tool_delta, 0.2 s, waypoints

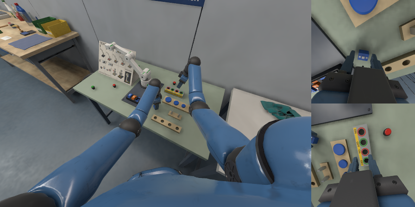R 192 611 647, -23 97 12, 47 0 88, 31. L -2 698 507, 0 100 0, 36 0 -93, 48. Base. Camera 1507, 0 80 60, 100 0 0

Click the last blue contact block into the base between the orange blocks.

R500500500 L500500502500500500500 B500500500
